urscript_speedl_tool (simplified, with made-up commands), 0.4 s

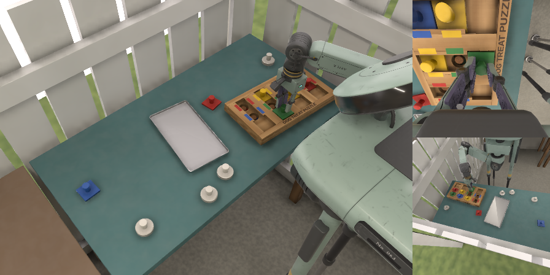R 275 920 892, 0 100 1, 58 0 -82, 22. Base. Camera 996, 0 78 63, 100 0 0

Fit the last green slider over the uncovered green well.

speedl(in_tool([-0.001, -0.025, 0.020, 0.00, 0.00, 0.00]), a=5)
rq_move(221)
set_base([0.000, 0.000, 0.000])
